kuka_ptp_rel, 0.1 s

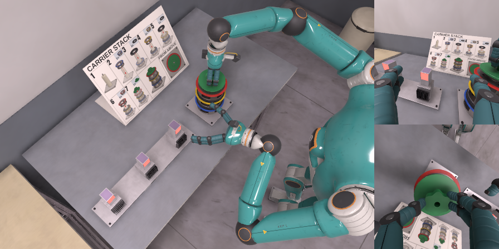R joints 123 44 -73 64 101 -104 -55, 588 -105 217, 0 -1 -100, -24 97 -1, 38, tips 0 -28 144, 12 27 146, -12 28 146. L joints 61 34 -35 135 -10 -90 145, 555 80 193, 98 -11 -18, -11 -99 4, 126, tips 0 75 145, 12 -74 146, -12 -74 147. Torso joints 421. Base. Camera 442 560 1130, 16 -43 -89, -94 -35 0

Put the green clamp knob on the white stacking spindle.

R: PTP_REL {A1 -0.43, A2 0.04, A3 0.00, A4 0.37, A5 -0.20, A6 0.36, A7 0.16}
R: GRIP(23.1)
